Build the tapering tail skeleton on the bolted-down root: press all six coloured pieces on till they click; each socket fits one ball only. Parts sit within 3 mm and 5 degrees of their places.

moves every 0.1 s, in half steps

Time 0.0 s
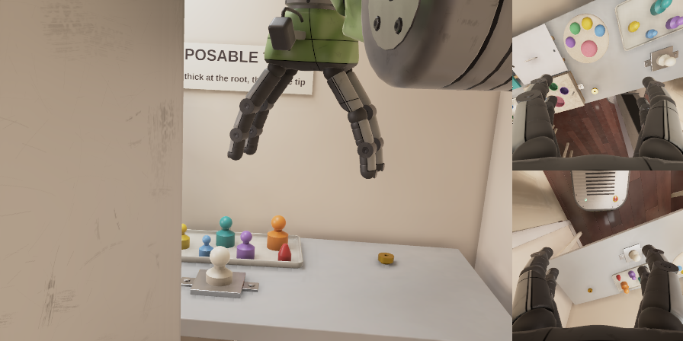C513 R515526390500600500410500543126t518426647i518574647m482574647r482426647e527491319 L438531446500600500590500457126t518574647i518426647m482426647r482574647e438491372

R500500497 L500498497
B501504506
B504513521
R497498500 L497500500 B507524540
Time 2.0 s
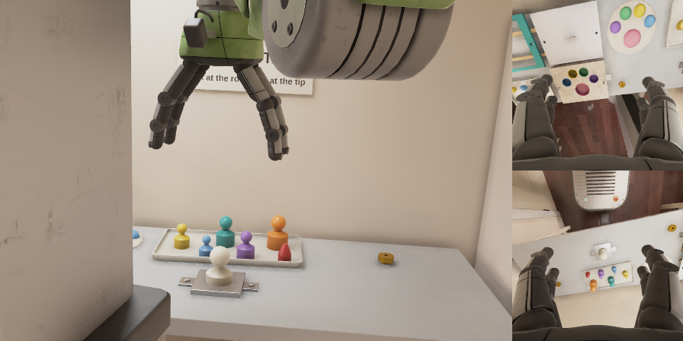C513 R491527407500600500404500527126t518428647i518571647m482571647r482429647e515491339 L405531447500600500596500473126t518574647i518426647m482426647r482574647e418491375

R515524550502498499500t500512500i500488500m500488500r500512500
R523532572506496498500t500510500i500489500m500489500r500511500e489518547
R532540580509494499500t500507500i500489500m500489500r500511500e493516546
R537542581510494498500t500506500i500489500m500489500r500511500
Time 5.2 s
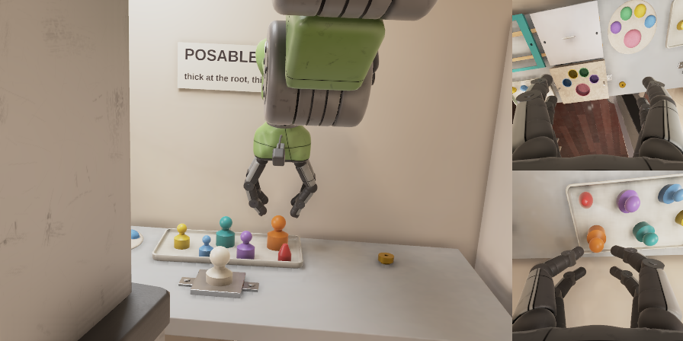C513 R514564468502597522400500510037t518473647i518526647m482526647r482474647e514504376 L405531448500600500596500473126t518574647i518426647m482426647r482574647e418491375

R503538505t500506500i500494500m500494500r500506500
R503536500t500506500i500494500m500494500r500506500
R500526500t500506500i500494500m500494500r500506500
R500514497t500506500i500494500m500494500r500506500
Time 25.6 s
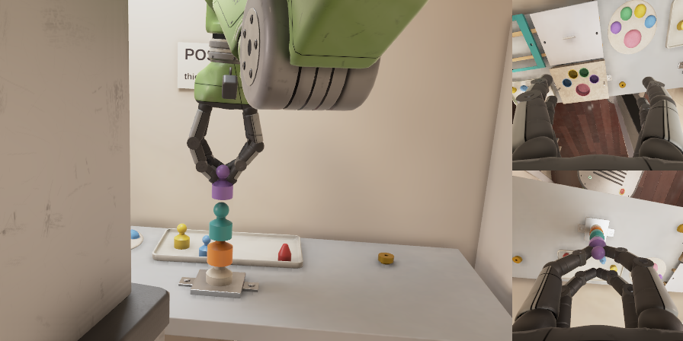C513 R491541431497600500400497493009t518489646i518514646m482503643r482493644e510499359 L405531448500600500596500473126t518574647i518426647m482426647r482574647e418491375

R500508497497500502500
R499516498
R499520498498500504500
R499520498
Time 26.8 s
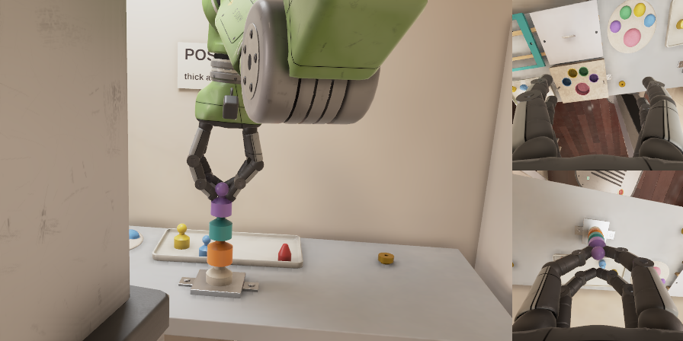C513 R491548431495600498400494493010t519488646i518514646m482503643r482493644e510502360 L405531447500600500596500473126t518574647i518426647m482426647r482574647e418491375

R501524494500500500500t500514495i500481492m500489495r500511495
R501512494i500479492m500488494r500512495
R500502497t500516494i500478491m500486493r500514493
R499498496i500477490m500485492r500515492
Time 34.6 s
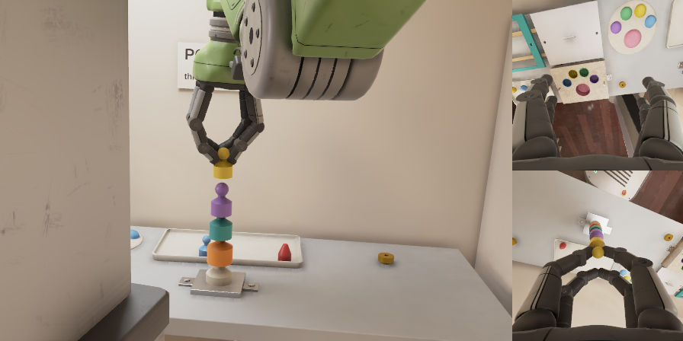C513 R490534431494600504403495475008t519489646i518513646m482506643r482495643e510497357 L405531448500600500596500473126t518574647i518426647m482426647r482574647e418491375

R500516497495500503500
R500522497
R500520497
R500520497
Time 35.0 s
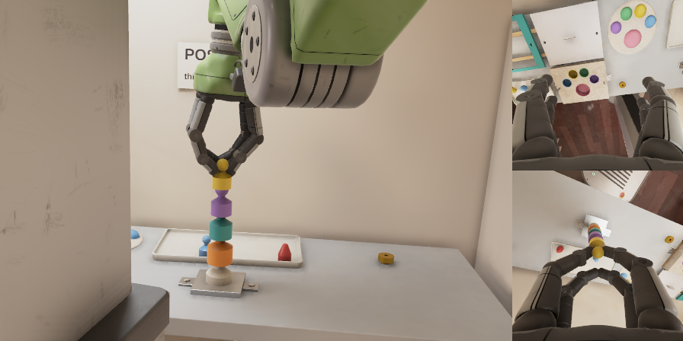C513 R490539431493600502403493476008t519489646i518513646m482506643r482495643e511498358 L405531448500600500596500473126t518574647i518426647m482426647r482574647e418491375

R502518499
R500520497
R500522497
R502530496
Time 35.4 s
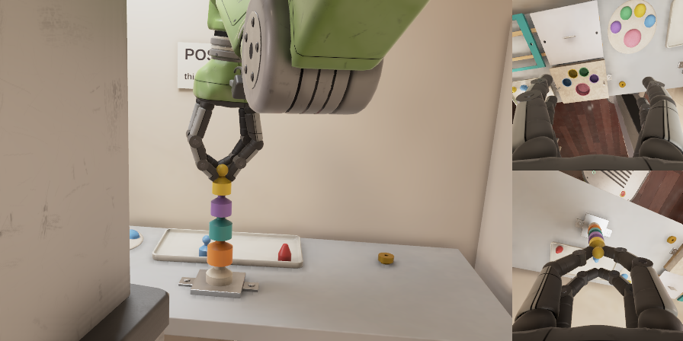C513 R490540431493600502403494475008t519489646i518513646m482506643r482495643e511500358 L405531447500600500596500473126t518574647i518426647m482426647r482574647e418491375

R502536496
hold
R502534496t500516493i500475488m500484492r500516492
R502524496t500511496i500481493m500490496r500510496
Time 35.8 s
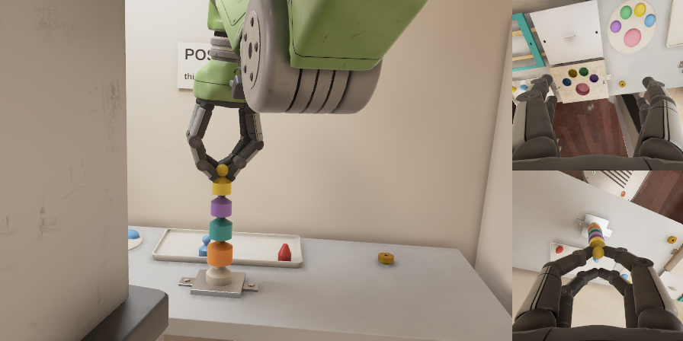C513 R490540431493600502403494475008t519489645i518513646m482506643r482495643e510500359 L405531447500600500596500473126t518574647i518426647m482426647r482574647e418491375

R502512496t500507498i500487496m500496499r500504499
R502502496t500505499i500490498m500499500r500502500
R500498497t500506498i500489496m500497499r500504498
R499496496t500507497i500487495m500495498r500505497
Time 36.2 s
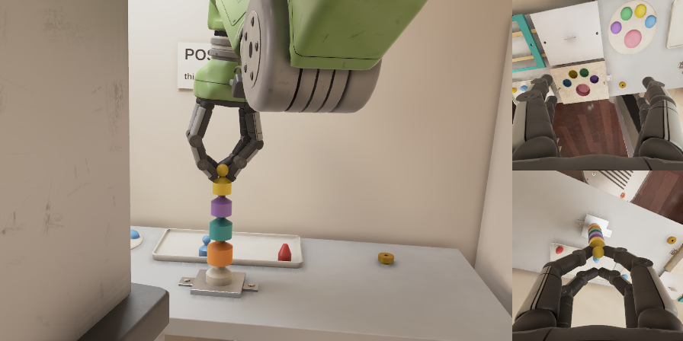C513 R490540431493600501403494475009t519489646i518513647m482507644r482494644e511499358 L405531448500600500596500473126t518574647i518426647m482426647r482574647e418491375

Rt500509496i500486494m500494497r500507496
Rt500510496i500485494m500492497r500508497
Ri500484493m500491496r500509496
Rt500512495i500482492m500490495r500510495
hold
Rt500513494i500480491m500488494r500512494
Rt500514493i500479490m500487493r500513493
Rt500511495i500483493m500490495r500511495
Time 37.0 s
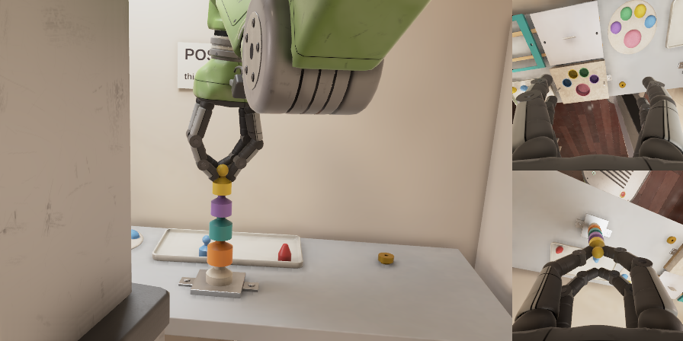C513 R490540431493600502403494475009t519488647i518513647m482507644r482494644e511500358 L405531448500600500596500473126t518574647i518426647m482426647r482574647e418491375

Rt500504499i500494498m500497499r500504499
Rt500499500i500501500m500501500r500499500
Rt500498500i500501500m500501500r500499500
Rt500498500i500502500m500502500r500498500
Rt500498500i500502500m500502500r500498500
Rt500495499i500506499m500506500r500492500
Rt500489500i500510500m500513502r500485502
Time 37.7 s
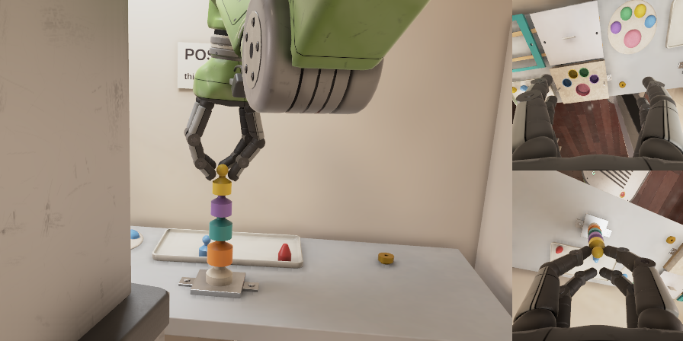C513 R490540431493600502403493475019t519483646i518518647m482511644r482489644e511499358 L405531448500600500596500473126t518574647i518426647m482426647r482574647e418491375

Ri500509500m500514502r500485502
Rm500511502r500488502
Rm500507501
hold
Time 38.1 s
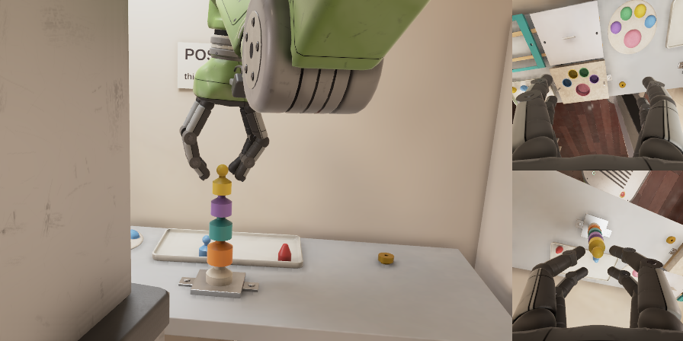C513 R490540431493600502403493475035t519475647i518525647m482524646r482476647e511499358 L405531448500600500596500473126t518574647i518426647m482426647r482574647e418491375

R502498499
R501494502r500499500
R499494508
R493510525499500498500
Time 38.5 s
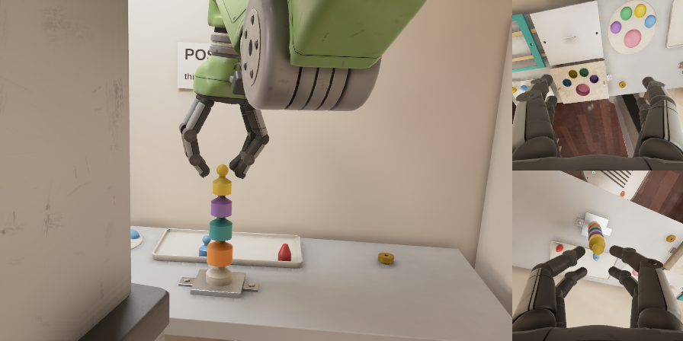C513 R490539433493600502403494476035t519475647i518525647m482525647r482475647e510499359 L405531448500600500596500473126t518574647i518426647m482426647r482574647e418491375

R488532542499500496500
R484554560499500496500
R482568569500500493500
R480574570500500493500
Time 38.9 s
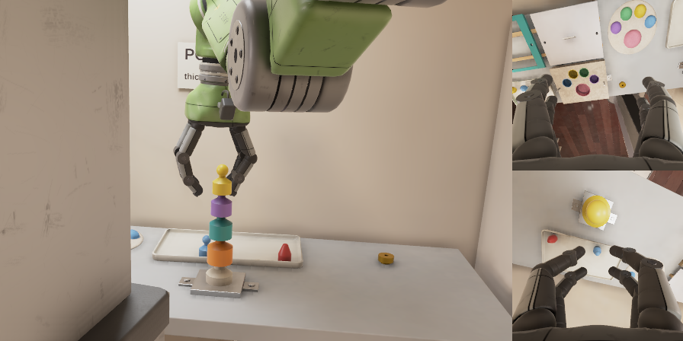C513 R486551445497600500403498476035t519475647i518525647m482525647r482475647e507501369 L405531448500600500596500473126t518574647i518426647m482426647r482574647e418491375

R483574563501500494500
R485570549502500496500
R491560533
R495544518502500499500
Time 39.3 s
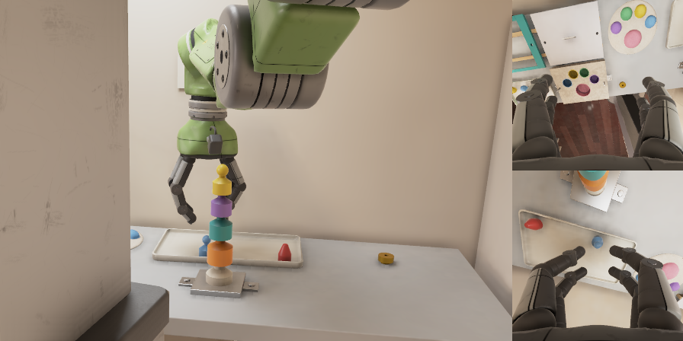C513 R484565455500600499403500476035t519475647i518525647m482525647r482475647e504501380 L405531448500600500596500473126t518574647i518426647m482426647r482574647e418491375

R499528506
R502514499
hold
hold
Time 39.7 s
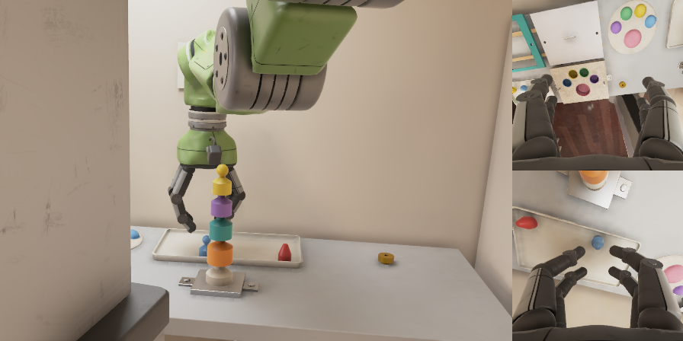C513 R484568455500600499403500476035t519475647i518525647m482525647r482475647e503502381 L405531448500600500596500473126t518574647i518426647m482426647r482574647e418491375

hold
hold
R500508497t500505500i500494500m500495500r500505500
R500518497
R500524497t500505500i500494500m500495500r500505500
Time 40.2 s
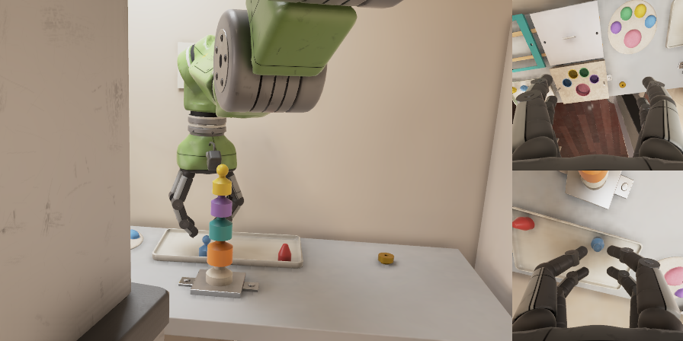C513 R483570455500600499403500476026t519479647i518521647m482521647r482478647e503502381 L405531448500600500596500473126t518574647i518426647m482426647r482574647e418491375

R502524499t500505500i500494500m500495500r500505500
R500522497t500505500i500494500m500495500r500505500
R500516497t500505500i500494500m500495500r500505500
R500508497t500505500i500494500m500495500r500505500
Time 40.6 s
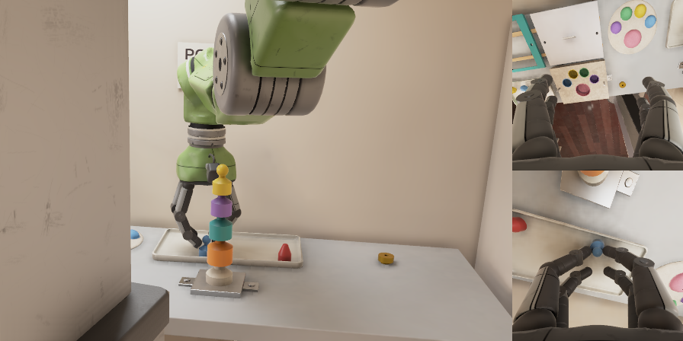C513 R483574455500600499403500476014t519485647i518515647m482516647r482484647e503503381 L405531448500600500596500473126t518574647i518426647m482426647r482574647e418491375

Rt500505500i500495500m500495500r500505500
Rt500505500m500495500r500505500
Rt500504498i500493497m500494498r500506498
Rt500511494i500481490m500484492r500516492
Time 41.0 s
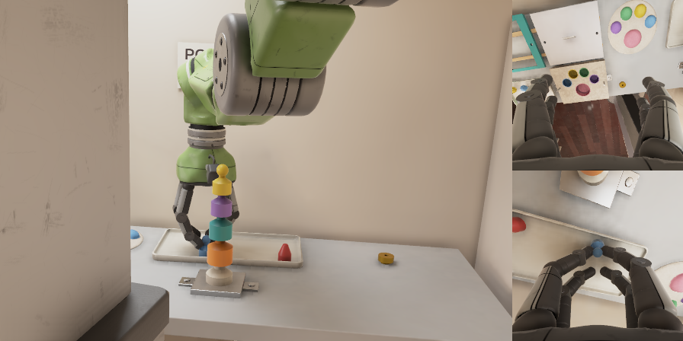C513 R483574455500600500403500476008t519488647i518512647m482510646r482490646e503503381 L405531448500600500596500473126t518574647i518426647m482426647r482574647e418491375

Rt500518490i500471483m500476486r500525486
R502488499t500519490i500471483m500478487r500522487
R502470499t500521490i500470484m500479488r500521488
R500444497r500521488
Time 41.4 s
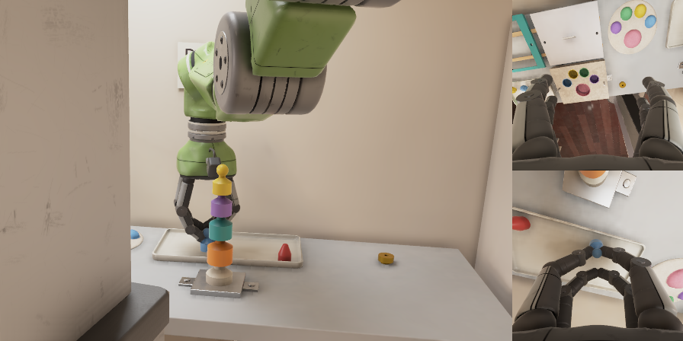C513 R483571455500600500403500476006t519488646i518511646m482505643r482495643e503503381 L405531448500600500596500473126t518574647i518426647m482426647r482574647e418491375

R501422494
R503404491500500503500t500521489
R506398484
R509400472500500503500
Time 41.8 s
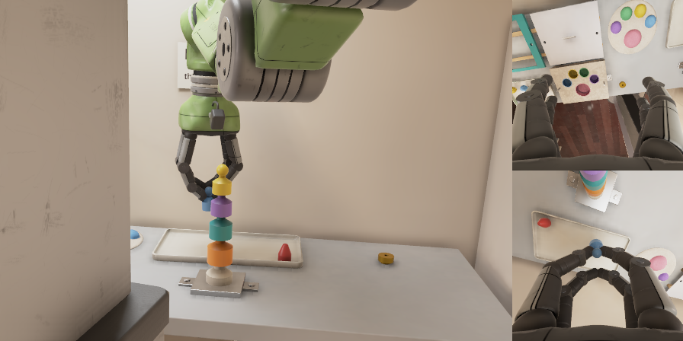C513 R484552453499600500403499476006t519488646i518510646m482505643r482495643e504500379 L405531448500600500596500473126t518574647i518426647m482426647r482574647e418491375

R512404458
R515410445497500502500
R517416437497500502500
R518426431497500502500
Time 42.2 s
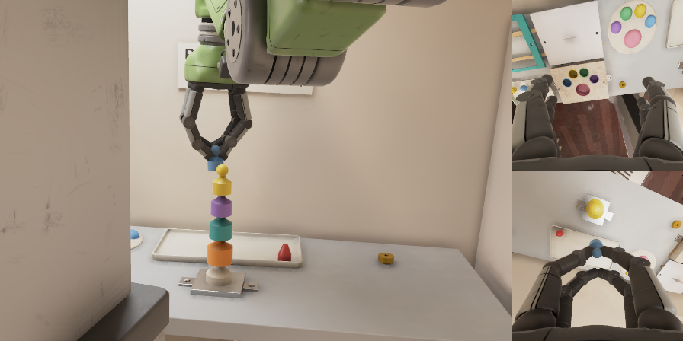C513 R487534442497600500403497476006t519488646i518510646m482505643r482495643e506495372 L405531448500600500596500473126t518574647i518426647m482426647r482574647e418491375

R518438431
R518460441498500501500
R514480454
R509502472
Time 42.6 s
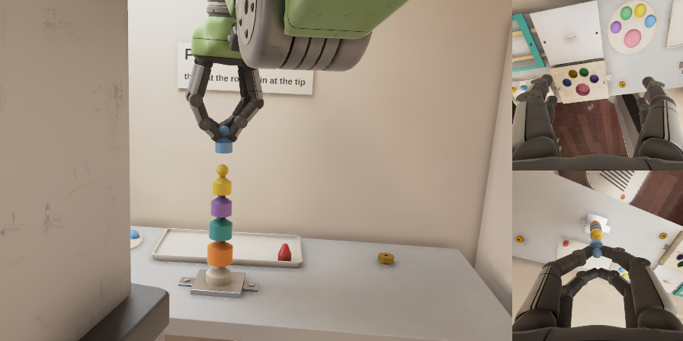C513 R490527432496600500403496476006t519488646i518510646m482505643r482495643e509491362 L405531448500600500596500473126t518574647i518426647m482426647r482574647e418491375

R504512488
R500512497
hold
hold
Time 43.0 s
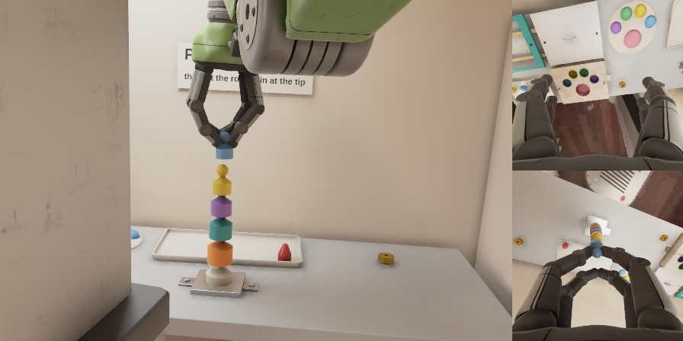C513 R490529431496600499403496476006t519488646i518510646m482505643r482495643e510492361 L405531448500600500596500473126t518574647i518426647m482426647r482574647e418491375

hold
R502500496
hold
hold
hold
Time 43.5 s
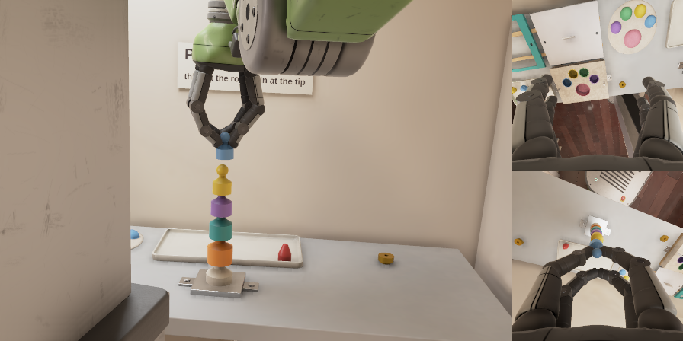C513 R490529431496600499403496476006t519488646i518510646m482505643r482495643e510492361 L405531448500600500596500473126t518574647i518426647m482426647r482574647e418491375

R500500497500500503500
R499504496502500506500
R501508494502500506500
R501512494502500506500
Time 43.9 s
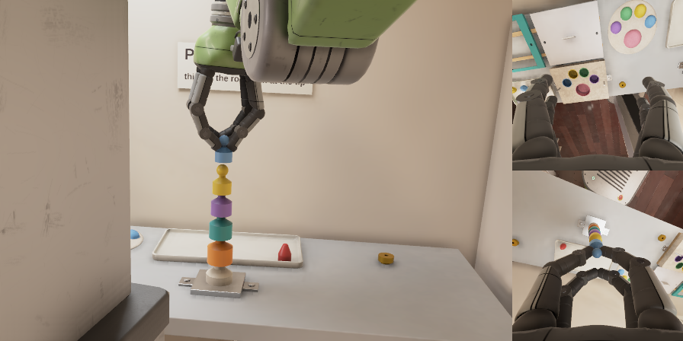C513 R490530431493600500403493476006t519488646i518510646m482505643r482495643e510494360 L405531448500600500596500473126t518574647i518426647m482426647r482574647e418491375

R501518494
R500522497501500502500
R499524498
R500526497
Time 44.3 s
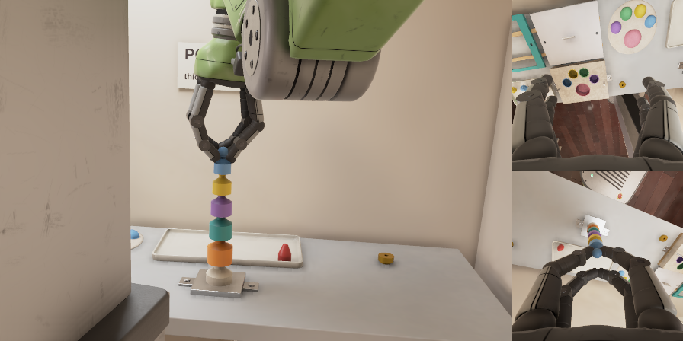C513 R490534431491600501403492476006t519489646i518511646m482505643r482495643e510497359 L405531448500600500596500473126t518574647i518426647m482426647r482574647e418491375

R502528496
R502536496
hold
Rt500516493i500475487m500484492r500516492
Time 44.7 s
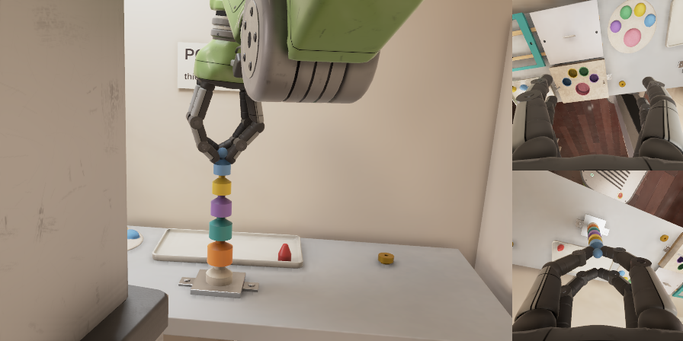C513 R490534431492600501403492476006t519489645i518511646m482505643r482495643e510498360 L405531447500600500596500473126t518574647i518426647m482426647r482574647e418491375

R502524496t500512495i500481491m500490495r500510495
R502512496t500507498i500487496m500496499r500504499
R502502496t500505499i500490497m500499500r500501500
R501496494
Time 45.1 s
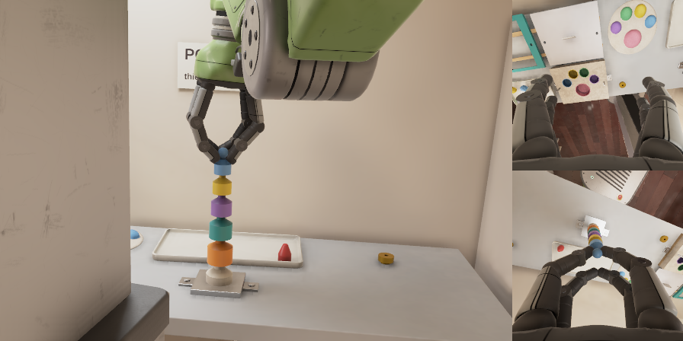C513 R490534431492600500403492476007t519488646i518511646m482506644r482494644e510497360 L405531448500600500596500473126t518574647i518426647m482426647r482574647e418491375

Rt500507497i500488495m500496498r500504498
Rt500508496i500486494m500494497r500506497
R500496497t500509496i500485494m500493497r500507497
Rt500510496i500484493m500492496r500508496
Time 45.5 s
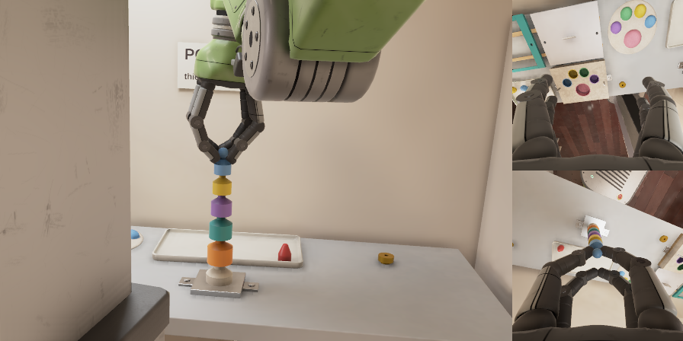C513 R490534431492600500403492475007t518488646i518511647m482506644r482494644e510497359 L405531448500600500596500473126t518574647i518426647m482426647r482574647e418491375

Rt500511496i500483493m500491496r500509496
Rt500512495i500482491m500490495r500510495
Rt500513494i500480490m500489494r500511494
Rt500514494i500479490m500488494r500513494
Rt500511495i500484492m500490495r500510495
Rt500504499i500494498m500497499r500503499
Rt500499500i500501500m500501500r500499500
Rt500498500i500501500m500502500r500498500
Rt500498500i500502500m500502500r500498500
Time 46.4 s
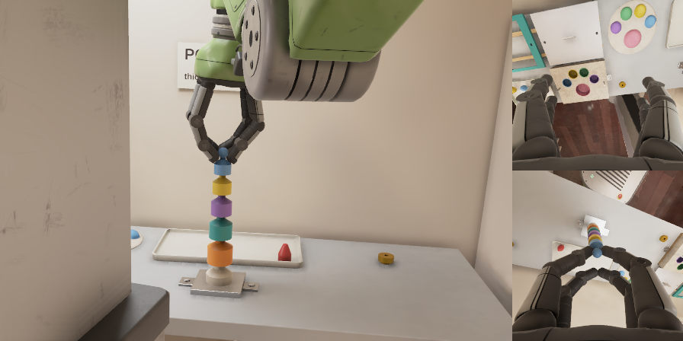C513 R490534431492600501403492476011t518486647i518513647m482507644r482492644e510497359 L405531448500600500596500473126t518574647i518426647m482426647r482574647e418491375

Rt500498500i500502500m500502500r500498500
Rt500495500i500507500m500506501r500494501
Rt500489500i500511499m500514502r500486502
Rt500489500i500512499m500516502r500484502
Rm500513502r500487502
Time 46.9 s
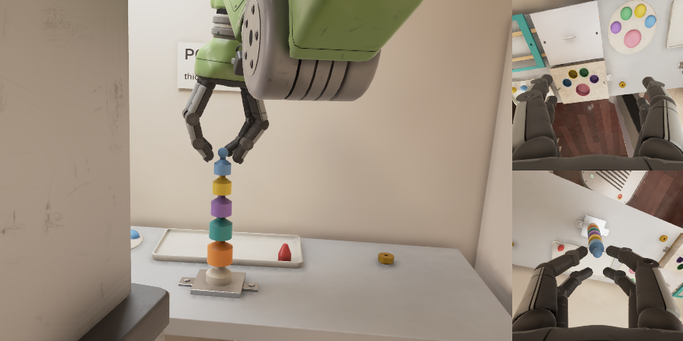C513 R490534431492600500403492476030t518476647i518522647m482519645r482481646e510497359 L405531448500600500596500473126t518574647i518426647m482426647r482574647e418491375

Ri500505500m500508501r500492501
hold
R500498497
R500486497
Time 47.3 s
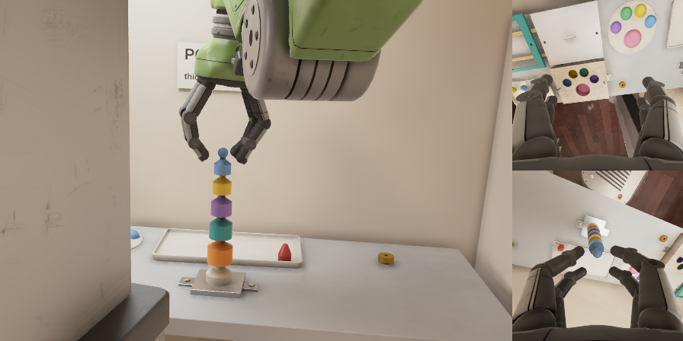C513 R490534431492600500403492476037t518473647i518527646m482526646r482474647e510497359 L405531448500600500596500473126t518574647i518426647m482426647r482574647e418491375

R502472499
R506452501500498500500
R512444506502496499500
R527462521500494497500
